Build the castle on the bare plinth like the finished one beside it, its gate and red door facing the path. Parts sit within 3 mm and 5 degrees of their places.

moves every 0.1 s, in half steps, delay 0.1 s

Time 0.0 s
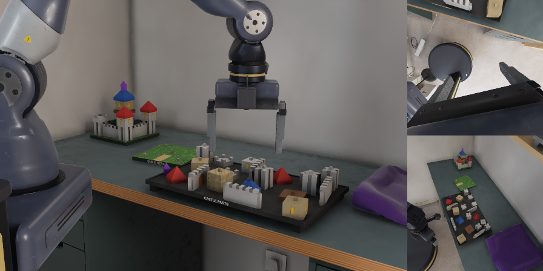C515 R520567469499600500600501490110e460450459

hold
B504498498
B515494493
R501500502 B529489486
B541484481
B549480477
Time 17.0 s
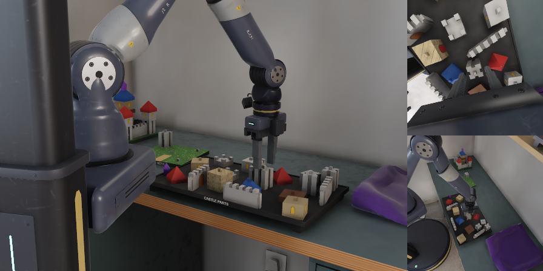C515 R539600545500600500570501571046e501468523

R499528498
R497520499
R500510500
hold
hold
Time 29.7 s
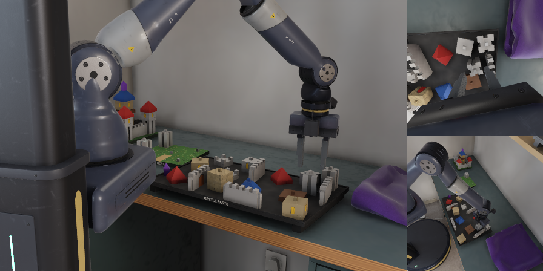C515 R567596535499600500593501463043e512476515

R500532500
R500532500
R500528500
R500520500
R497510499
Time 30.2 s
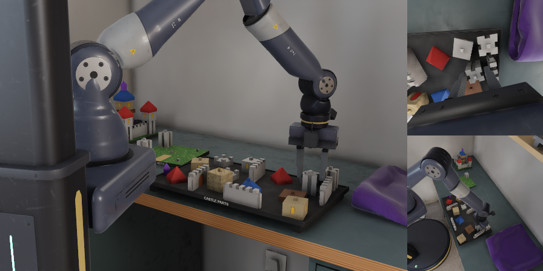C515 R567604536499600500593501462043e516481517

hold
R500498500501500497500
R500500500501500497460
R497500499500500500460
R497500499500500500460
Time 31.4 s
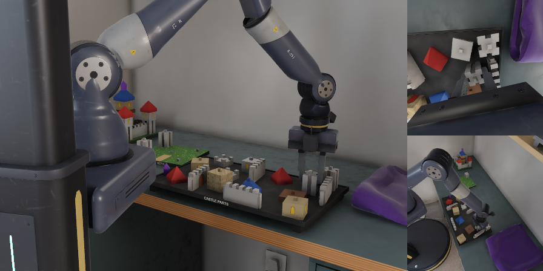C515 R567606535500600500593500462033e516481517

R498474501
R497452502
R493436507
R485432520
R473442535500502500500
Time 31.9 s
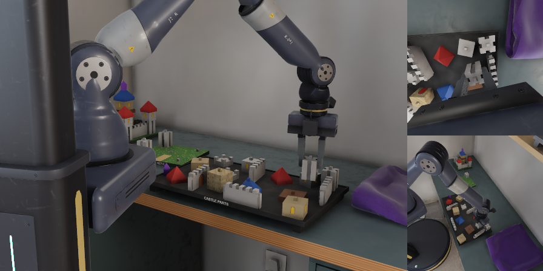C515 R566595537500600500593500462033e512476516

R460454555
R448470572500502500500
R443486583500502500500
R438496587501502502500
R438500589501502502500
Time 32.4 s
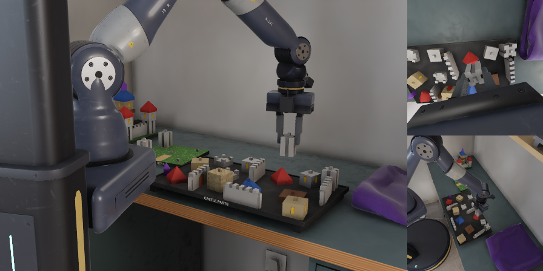C515 R553586555500600499592500461033e502469523

R438502589500504500500
R439502588
R438500587501502502500
R438500587501504502500
R438502587
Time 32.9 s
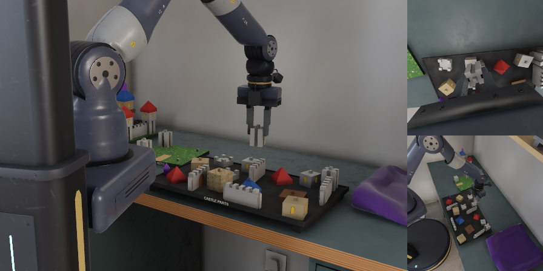C515 R537587579499600499591500458033e493469535

R438502589502502499500
R439500588502502499500
R438500587501502502500
R438502587501504502500
R437502588
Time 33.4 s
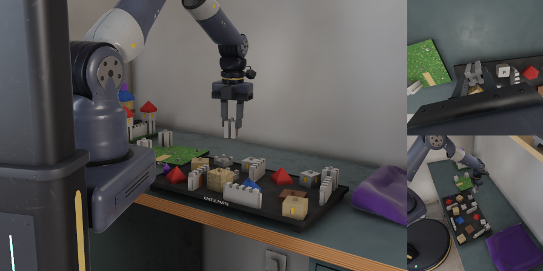C515 R520587603500600499590500456033e485474548

R437500588500502500500
R440502585500502500500
R442508584503504501500
R444522578
R452534567
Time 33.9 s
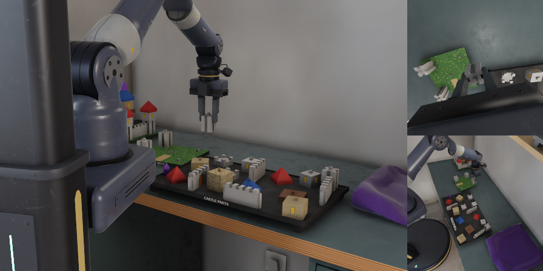C515 R504589626500600499588500453033e476483560

R469540546500502500500
R482542527
R491540511
R495532503
R498518501
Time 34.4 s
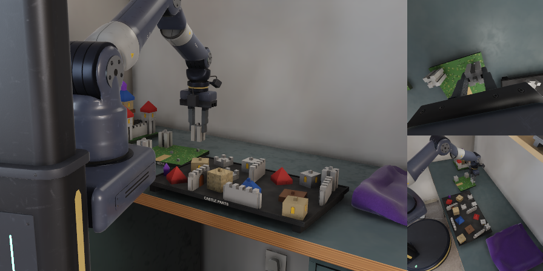C515 R497601636500600499588500452033e473495569

hold
hold
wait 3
R502498496
hold
hold
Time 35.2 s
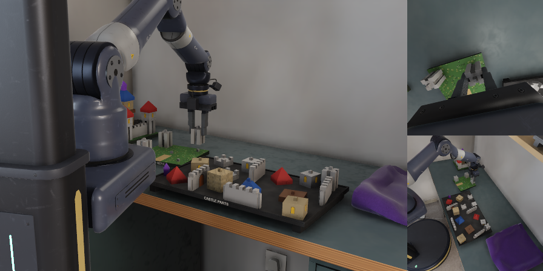C515 R497602636500600499588500452033e473497569

R502498499
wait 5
R499512498
R498526497502500499500
R498528497
R499520498
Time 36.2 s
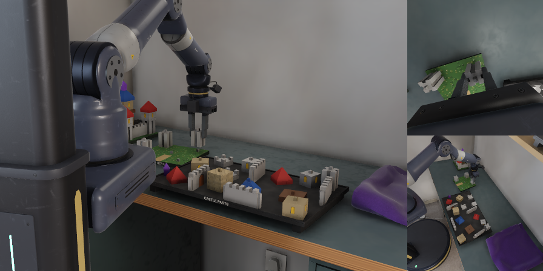C515 R497605636500600500588500452033e473498570

R500514500
R500510500
hold
R501502497
hold
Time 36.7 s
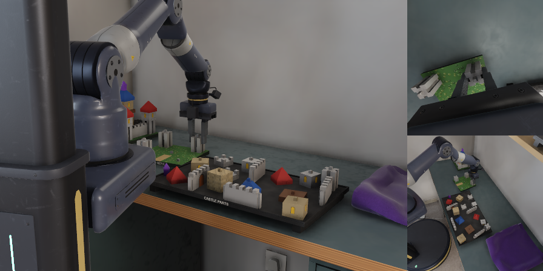C515 R497609636500600500588500452033e474501571

hold
R501500497500498500510
hold
R499498498500500500500
R499498498
R500488500
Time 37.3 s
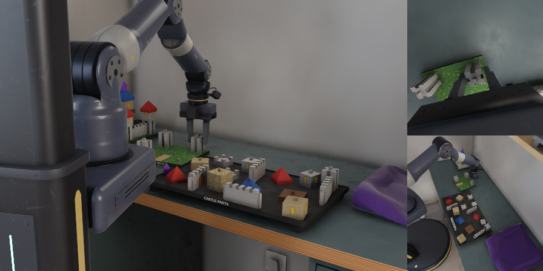C515 R497609636500600500588500453043e474501571

R502474499
R501452497
R501430494
R508422487500500500503
R522424475
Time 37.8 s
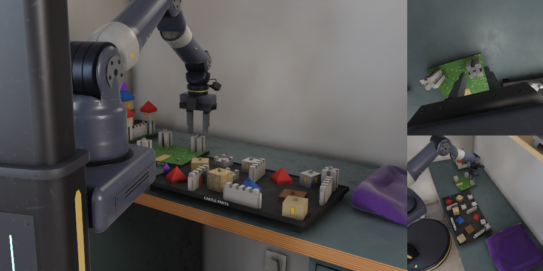C515 R497600635500600500588500453043e473495568

R536438458
R553454439
R566472427500502500500
R574486420
R574494417
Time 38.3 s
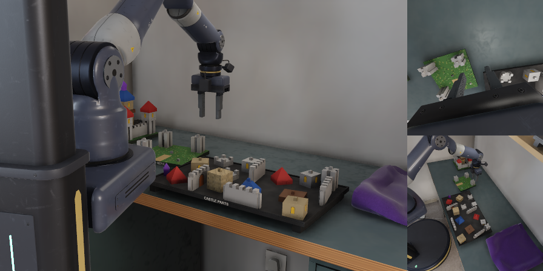C515 R509585623500600500588500452046e477481558

R572496418
R573496416
R575496414
R575496414
R576496416498502501500
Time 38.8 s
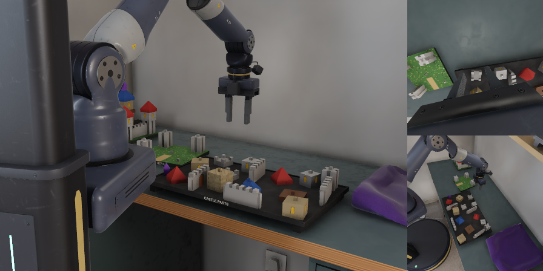C515 R529585601500600500588500452046e488475547

R572496418
R574496417
R573496416
R571496417
R574496417499502498500
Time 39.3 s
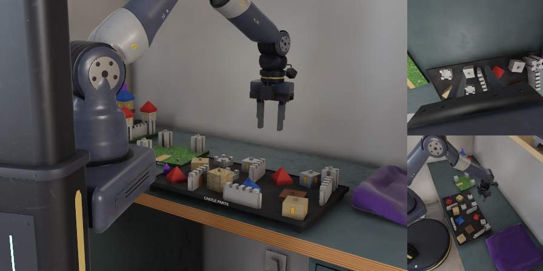C515 R549584579499600500587501451046e498473535

R574496417
R573498416
R573500416
R569510423
R561526431
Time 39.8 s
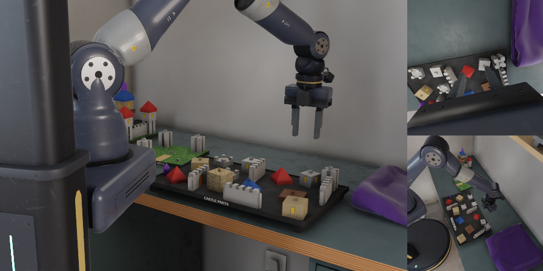C515 R569583556499600500587501451046e508476524

R547538445500502500500
R529540465
R515538483
R506536491
R502528496
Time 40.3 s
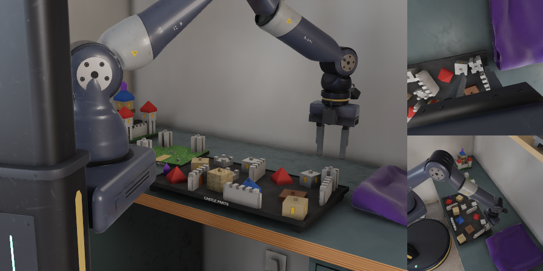C515 R581593544499600500586501450046e517484519

hold
hold
hold
hold
hold
R497500502
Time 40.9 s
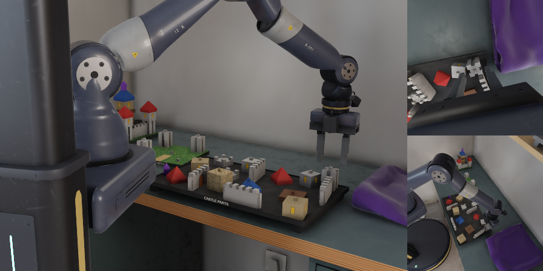C515 R581597544499600500586501450046e518486519

hold
R497498499
hold
hold
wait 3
R500512500
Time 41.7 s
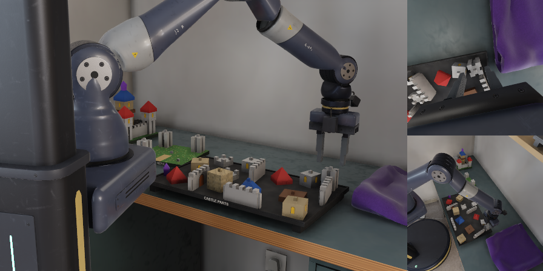C515 R581597544499600500586501450046e518486519

R500524500500498500500
R499524498
R497520499
R497518499
R500516500
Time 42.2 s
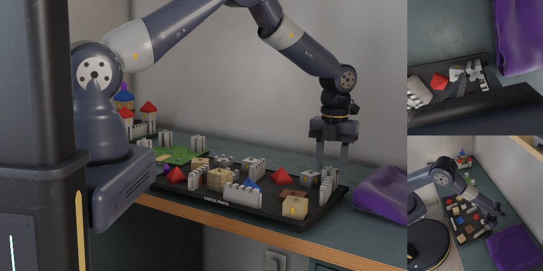C515 R581602544499600500587501450046e520489520

R500508500
hold
hold
R497500499500500500460
R497500499500500500460
R499500498500500500460
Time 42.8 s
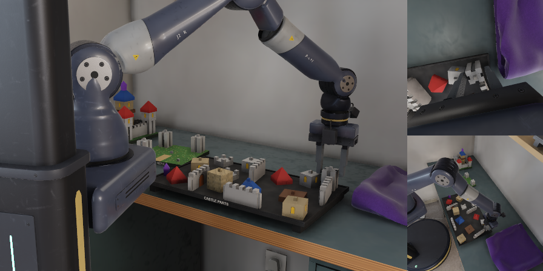C515 R581604544499600500587501450044e521491520

R499498498500500500465
hold
hold
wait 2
R497488499
R497472499
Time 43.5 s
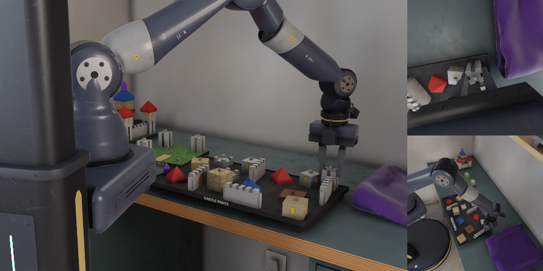C515 R581604544499600500587501450033e521491520

R497450499
R497432502
R486424507
R473428517
R453444527
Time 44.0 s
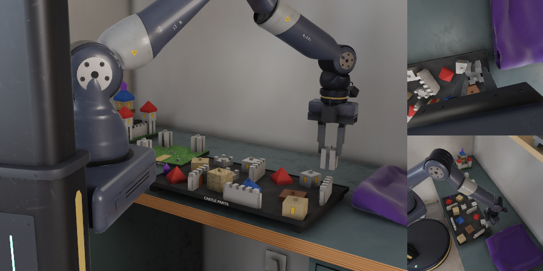C515 R579589545499600500587501450033e516482519

R437460539
R425478550
R415492556
R409502558
R409504558500498500500
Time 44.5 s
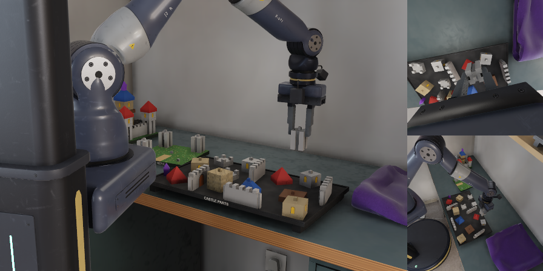C515 R560582558499600500587500450033e504471523

R409504558
R409504558
R409506558
R410506560
R410504560
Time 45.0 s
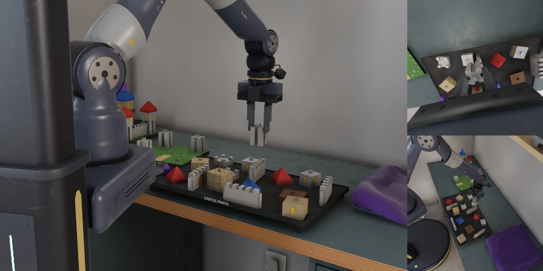C515 R536583574500600499587500451033e492466532

R411504557
R409504558
R411504557
R411504557
R411506557501498502500
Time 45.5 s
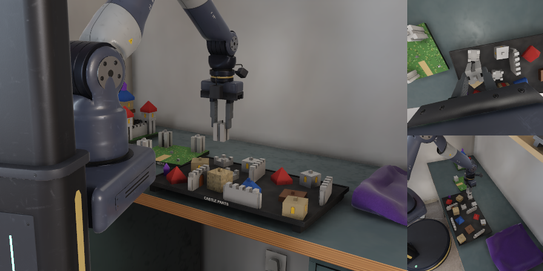C515 R511585589500600499587500451033e480465540

R409506558
R412510559
R420524553
R429538545
R450544533
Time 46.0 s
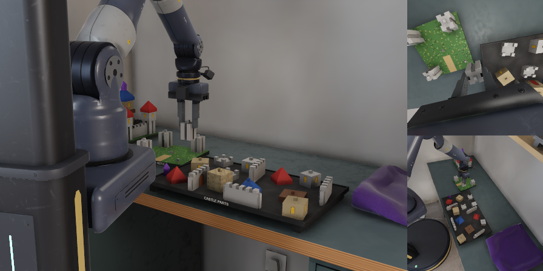C515 R488589605500600499588500452033e469468550

R471544518
R487540506
R494534502
R497520499
hold
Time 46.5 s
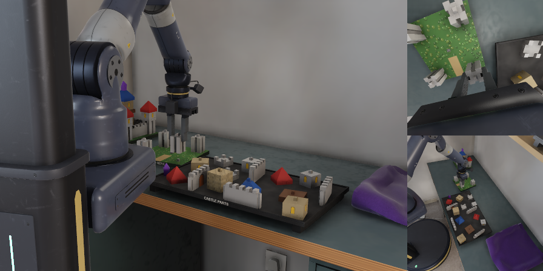C515 R482600608499600499588500452033e466475558

hold
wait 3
R502498499
R503498498
hold
hold
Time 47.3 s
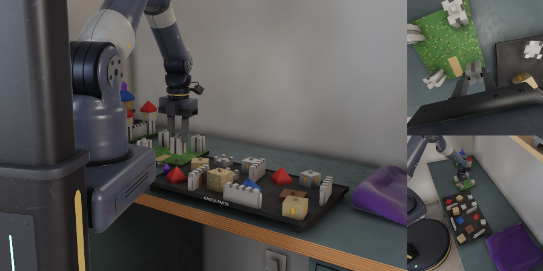C515 R483601608499600499588500452033e467475558

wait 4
R499512498502498499500
R499526498
R499528498
R501520497502500499500
R501512497
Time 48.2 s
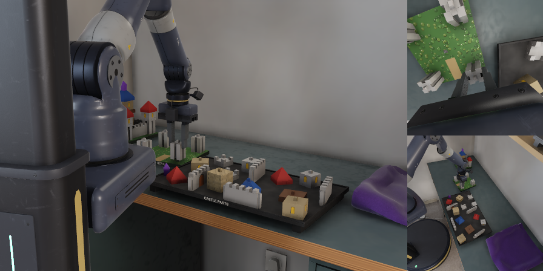C515 R482605608500600500588500453033e467478560

R501510497
R499506498
hold
hold
R501500497500500500510
hold
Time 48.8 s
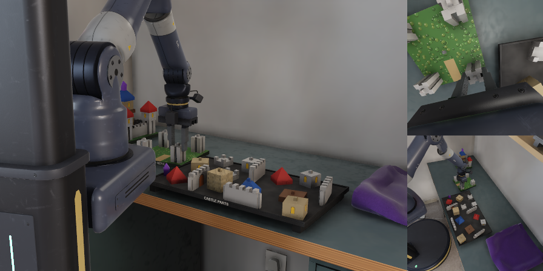C515 R482607608500600500588500453033e467479561

hold
hold
R500490500
R500474500
R501454497
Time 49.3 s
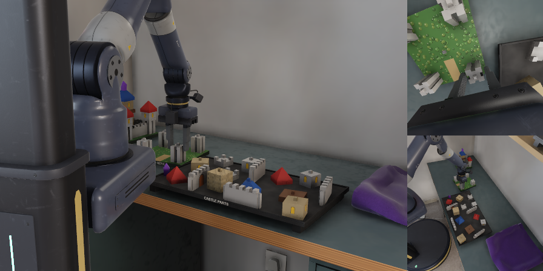C515 R483606608500600500588500453043e467479561

R501434494
R508426490500500500483
R519428482
R538440467
R555456452
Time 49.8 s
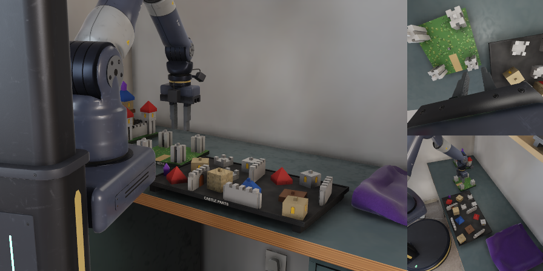C515 R485589606500600500588500453026e466469552

R568472441
R575488433498498501500
R579498431
R582500429
R582500429
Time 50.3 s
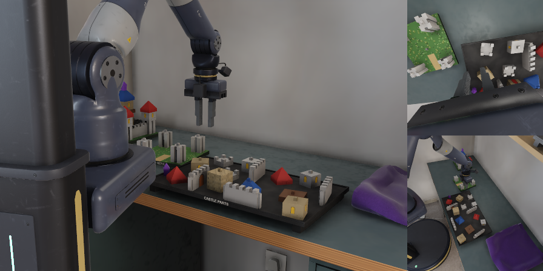C515 R505584589499600500589500454026e474463542

R580502430
R580504430499498498500
R580506430
R575516433
R568530441
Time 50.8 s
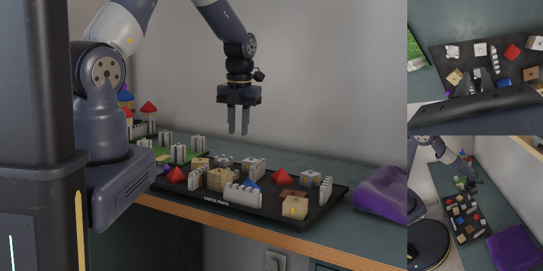C515 R527586571500600500589500455026e486462532

R553540454
R533542470
R516540484
R507538493
R503528498
